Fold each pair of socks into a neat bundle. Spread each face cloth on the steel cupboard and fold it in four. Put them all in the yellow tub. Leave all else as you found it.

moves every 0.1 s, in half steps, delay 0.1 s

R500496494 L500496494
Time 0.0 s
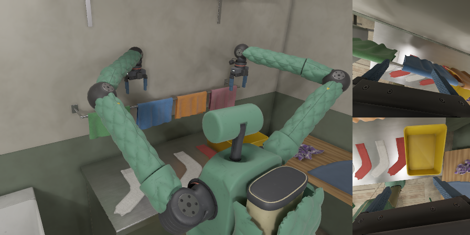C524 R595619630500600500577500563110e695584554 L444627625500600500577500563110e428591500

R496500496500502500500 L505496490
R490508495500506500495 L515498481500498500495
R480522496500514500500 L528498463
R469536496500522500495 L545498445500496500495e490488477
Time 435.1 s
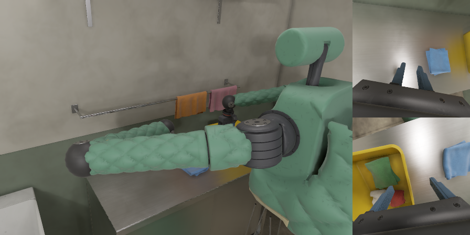C524 R582694624500600500415500447094e711613620 L488689563494586551596490528030e435617422

R421502456500498500500e386522532
R421508456e384524528
R421512456e386526524
R424522456
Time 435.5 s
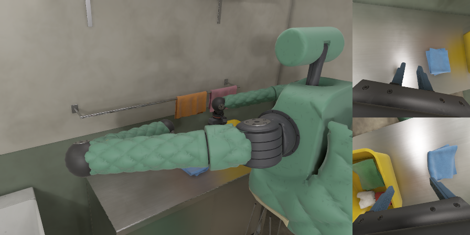C524 R565695615500600500416500446094e694616625 L488689563494586551596490528030e435616423

R428526460
R429532459
R432538462
R435544462
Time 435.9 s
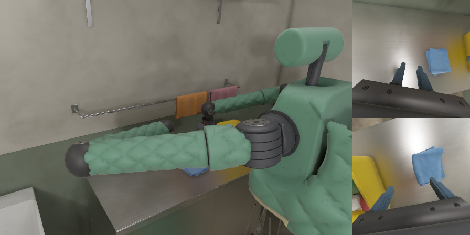C524 R547702606500600500416500446094e672623627 L488689563494586551596490528030e435616422

R439550466e400542495
R449560471e411540492
R461564479
R475552485
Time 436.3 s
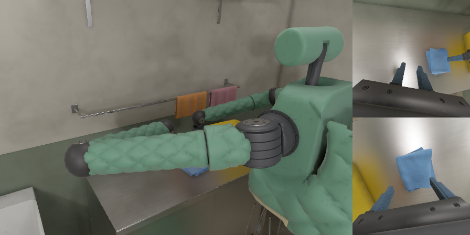C524 R537712600500600500416500446094e661628626 L488689563494586551596490528030e435616422

R488532492
R497516497
R503506497
hold
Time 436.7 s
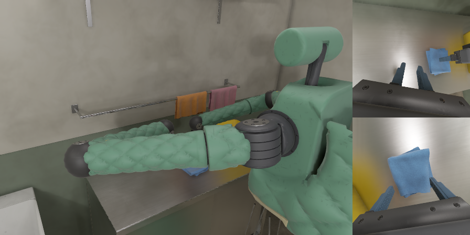C524 R534718599500600500416500446094e656632625 L488689563495586551596490528030e435616422

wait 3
R503502500
hold
R503502500
hold
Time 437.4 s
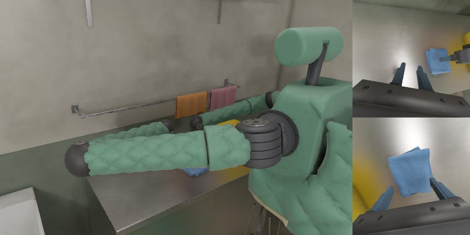C524 R534718599500600500416500446094e657632625 L488689563495586551596490528030e435616422

hold
R503506497
R503514497
R504526499
R503536500
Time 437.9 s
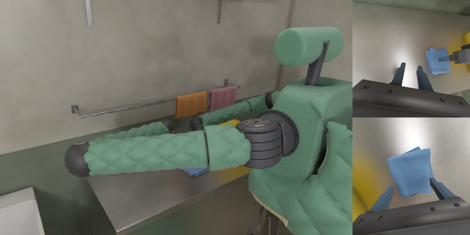C524 R534720599500600500416500446094e657633625 L488689563495586551596490528030e435616422

R504542499
R506544500
R506542500500498500500
R504540499
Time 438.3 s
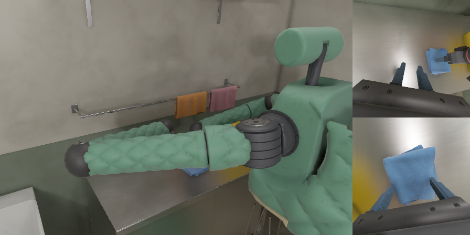C524 R535730599500600500416500446094e656638623 L488689563495586551596490528030e435616422

R504530499
R504520499
hold
R501502499500500500497
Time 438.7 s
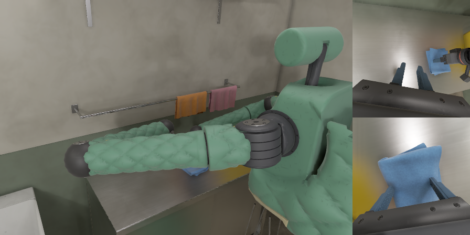C524 R535735599500600500416500445094e656640623 L488689563495586551596490528030e435616422

R501500499
hold
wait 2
R503506497
R503512497
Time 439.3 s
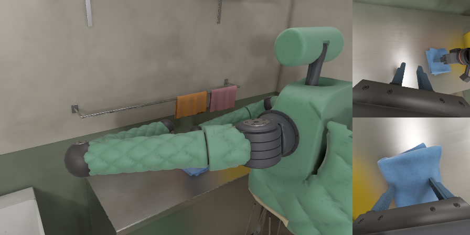C524 R535735599500600500416500445091e656640623 L488689563495586551596490528030e435616422

R503514500
R503512500
R501510499
R503506497
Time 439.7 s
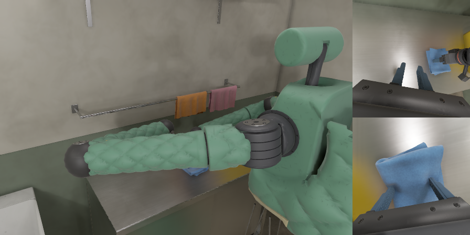C524 R535736599500600500416500445091e655641622 L488689563495586551596490528030e435616422

hold
hold
R503508500500500500496
hold
R503506497
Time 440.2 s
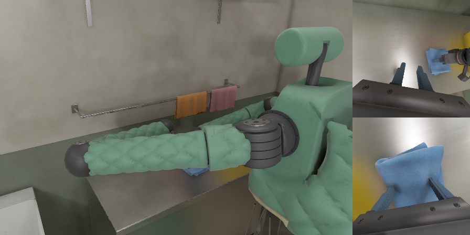C524 R535737599500600500416500445091e655641622 L488689563495586551596490528030e435616422

hold
hold
hold
R504506499500500500496
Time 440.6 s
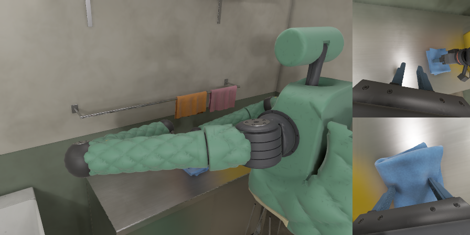C524 R535737599500600500416500445087e655641622 L488689563495586551596490528030e435616422

hold
hold
hold
R504508499500500500496
hold
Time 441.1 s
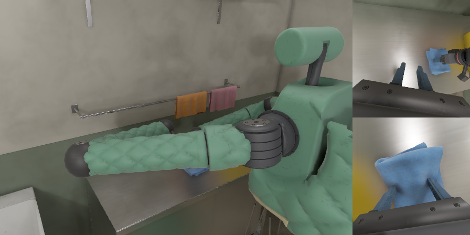C524 R535737599500600500416500445079e655641622 L488689563495586551596490528030e435616422

R503506497500500500496
hold
hold
hold
R504506499500500500496
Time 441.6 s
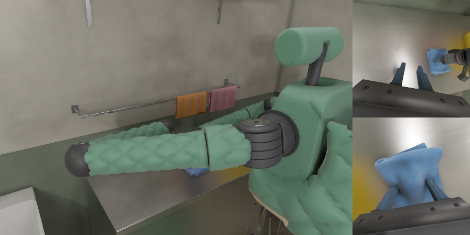C524 R535737599500600500416500445075e655641622 L488689563495586551596490528030e435616422

hold
R504508499500500500496
hold
R504506499500500500497
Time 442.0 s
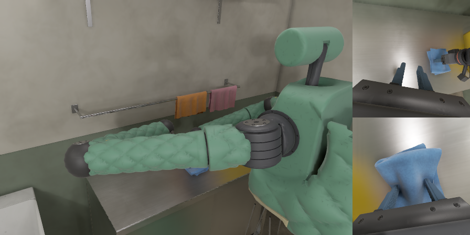C524 R535737599500600500416500445068e655641622 L488689563495586551596490528030e435616422

hold
R503508497500500500496
hold
R504506499500500500496
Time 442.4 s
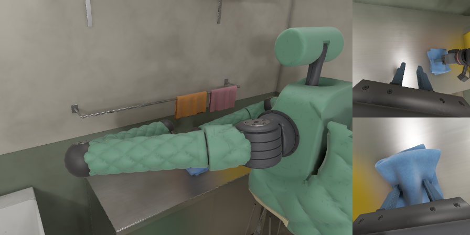C524 R535737599500600500416500445061e655641622 L488689563495586551596490528030e435616422

hold
hold
hold
R503508497501500499496
hold
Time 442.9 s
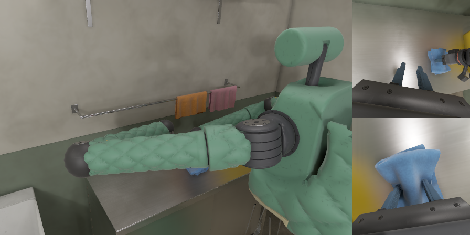C524 R535737599499600500416500445057e656641622 L488689563495586551596490528030e435616422

R503506500500500500496
hold
R504508499
hold
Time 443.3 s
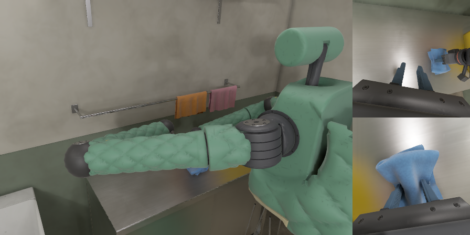C524 R535737599500600500416500445049e655641622 L488689563495586551596490528030e435616422

R503506497
hold
hold
hold
R504508499
hold
R504506499
hold
hold
hold
R503508497
hold
hold
R504506499
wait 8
R504508499
hold
hold
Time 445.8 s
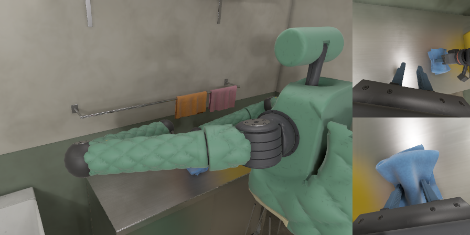C524 R535737599500600500416500445049e655641622 L488689563495586551596490528030e435616422

hold
hold
hold
hold
R503506497
hold
R504508499
hold
R504506499
hold
hold
hold
R504508499
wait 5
R503506497
R503506497500500500496
hold
R504508499
hold
hold
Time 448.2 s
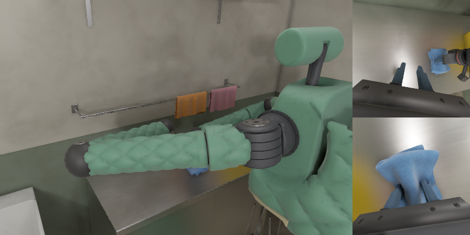C524 R535737599499600500416500445049e655641622 L488689563495586551596490528030e435616422

hold
R504506499500500500496
hold
R504508499500500500497
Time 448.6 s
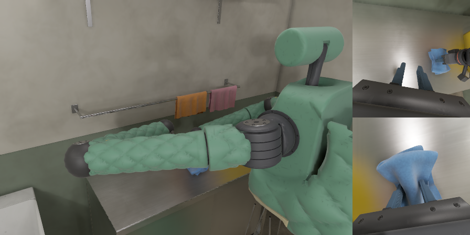C524 R535737599499600500416500445042e656641622 L488689563495586551596490528030e435616422

hold
R503506497500500497496
hold
R503508497500500500496
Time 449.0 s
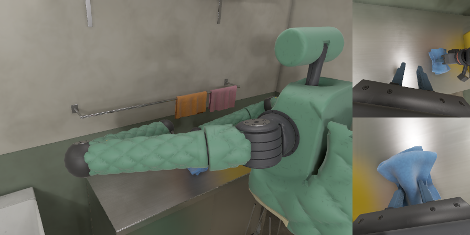C524 R535737599500600500416500445036e655641622 L488689563495586551596490528030e435616422

R504508499
hold
R504506499
R504506499500500500496
hold
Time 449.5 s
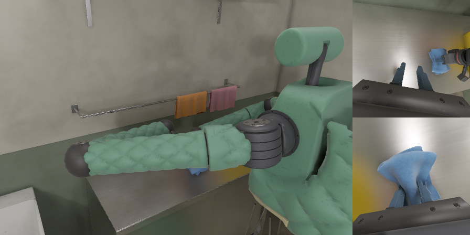C524 R535737599500600500416500445030e655641622 L488689563495586551596490528030e435616422

R504508499500500500496
hold
R504508499500500500496
hold
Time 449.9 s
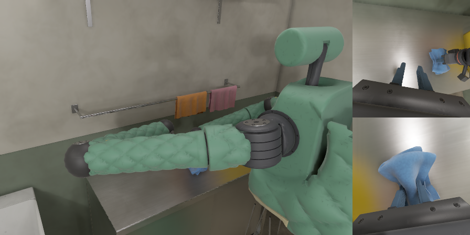C524 R535737599500600500416500445027e656641622 L488689563495586551596490528030e435616422

R503506497500500500496
hold
R504508499
hold
R504508499501500499496
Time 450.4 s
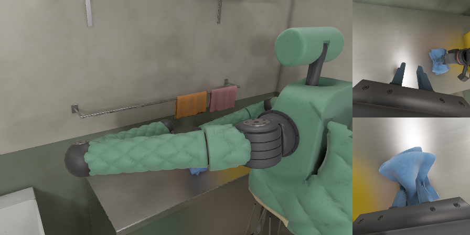C524 R535737599500600500416500445024e656641622 L488689563495586551596490528030e435616422

hold
R504506499500500500506
hold
hold
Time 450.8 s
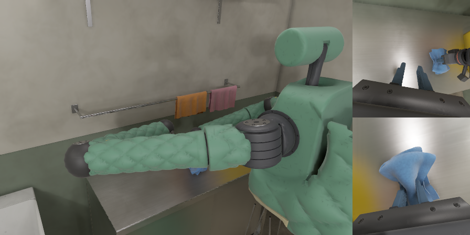C524 R535737599500600500416500445023e655641622 L488689563495586551596490528030e435616422

hold
R503498497
R503488497
R503468500 L504500499
R506448500500500500506
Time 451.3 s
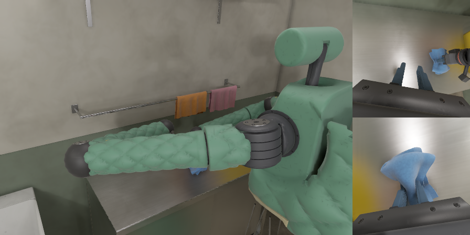C524 R535735599500600500416500445022e656640623 L488689563495586551596490528030e435616422

R506432500 L506500500501500501500
R507424502 L506500503
R514422503 L506500503501502501500
R522422509e500468508 L505498506504504502500
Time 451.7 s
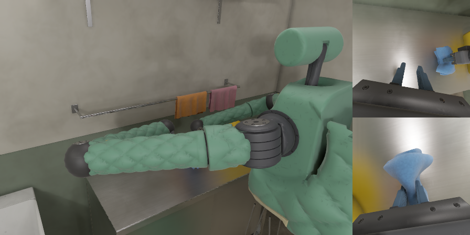C524 R536722600500600500416500445022e659635624 L488689563494586551596490528030e435617423

R531426513 L505498509
R539430516 L507498510506502500500
R546440517 L507496510506502500500
R552442520 L505496512504502502500
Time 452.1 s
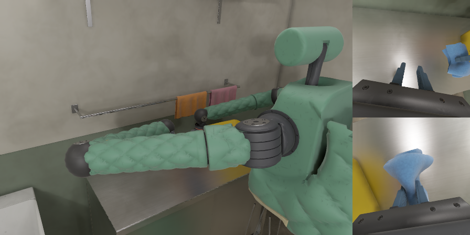C524 R543704603499600500416500445022e669625627 L489688566495584555596490525030e435617423

R556448522 L506494516504504502500
R561456525 L509494519504504502500
R565466529499502499500 L509492524510504502500
R571476532499504499500e543484496 L510492529514506503500
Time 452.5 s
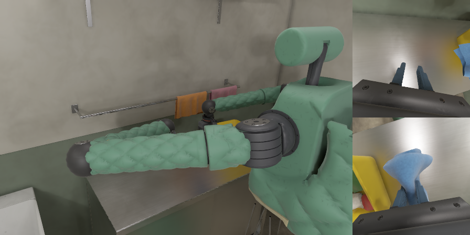C524 R553695608500600500416500445022e679620627 L489687569495582557597490523030e435618425

R572484531500504500500 L510490532515508502500
R572486531501504499500 L513486537515510502500
R574490533501504499500 L512484543517510503500
R572492534500506500500 L512484546515508505500e508514550
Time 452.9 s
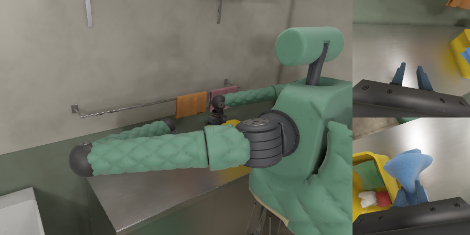C524 R568690615500600500415500448022e696615624 L491684577497576565598489516030e436620427

R572494534499506499500 L512484549514508503500e508510553
R572494534499506499500 L515480552515510502500e511512556
R572496534 L515480554518510502500e512518554
R571500535501504499500 L516478559520510504500e515520560
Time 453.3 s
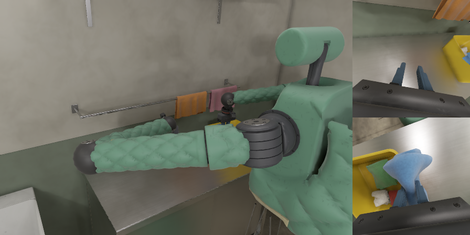C524 R585689624500600499413500451022e715611618 L494680589501567575599491507030e437623435

R568508535 L517476563521512505500e516522561
R567516537 L517474569524514505500e519524564
R554528529 L518476570525514504500e520528563
R542538521 L517474571525514504500e523530566
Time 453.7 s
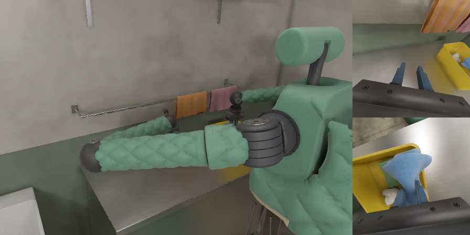C524 R600691633501600500412501452022e726610613 L497674604506554584600494497030e440627444

R525554512 L517474569525512504500e524528567
R511566503 L516476561522510504500e524524565
R506570497 L512482546517510503500
R503562497501502501500 L510488532514508503500
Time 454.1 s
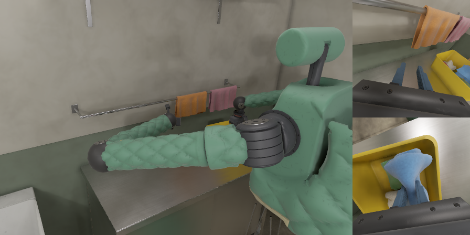C524 R604701635501600500412501452022e727612612 L500669618511541590599498489030e442631450

R502544496 L506490516510504502500
R502526496 L507496507506502500500
R502512496
hold
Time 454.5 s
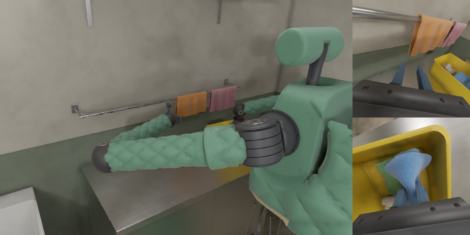C524 R605711636500600500412500452022e726615612 L501667623514535593599500485030e444634453

hold
hold
hold
hold
R499500496 L502502496
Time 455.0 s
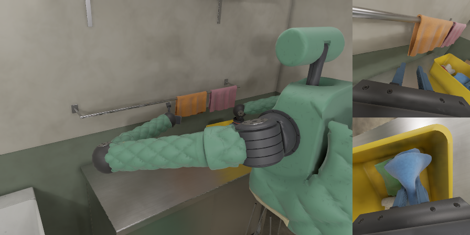C524 R605712636500600500412500452022e726615612 L501667623514535593599500485030e444635454

hold
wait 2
L502504496
hold
L502502496
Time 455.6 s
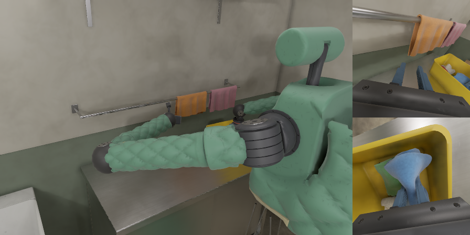C524 R604712635500600500412500452022e726615612 L501667623514535593599500485030e444635453

hold
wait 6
R500504497
R500510497
R500518497
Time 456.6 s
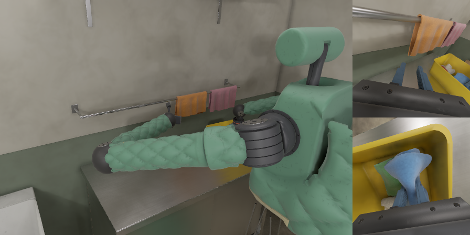C524 R604713635500600500412500452022e726616612 L501667623514535593599500485030e444635453

R503524497
R506528500e460518518
R508530500
R513526505
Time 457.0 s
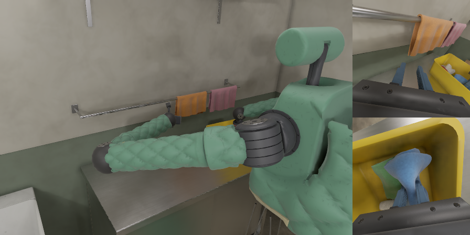C524 R605717636500600500412500452022e725617613 L501667623514535593599500485030e444635453

R520524506
R524520508
R525518509
R525518509
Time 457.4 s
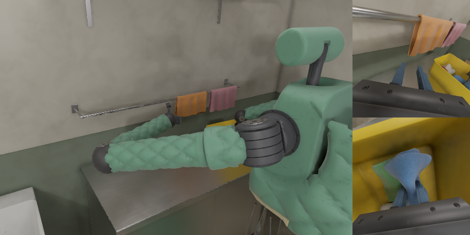C524 R610723638500600500412500452022e727617611 L501667623514535593599500485030e444635453

R524518511
R525518509500500500500
R525516509
R525516509
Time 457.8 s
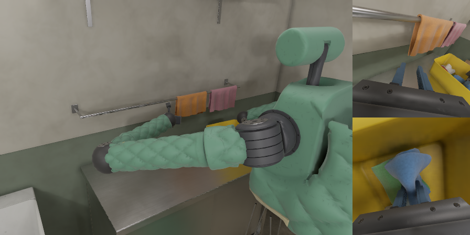C524 R615727641500600500412500452022e730617610 L501667623514535593599500485030e444635453

R522514509
R518510508
R513506505
R506504500
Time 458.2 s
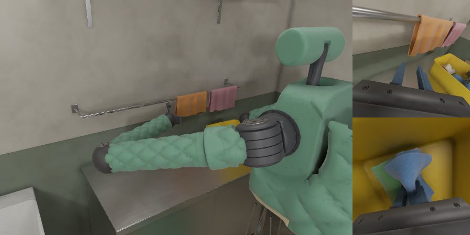C524 R619729643500600500412500452022e731617609 L501667623514535593599500485030e444635453

hold
hold
hold
R504500499500500500514
R507498499500500500530
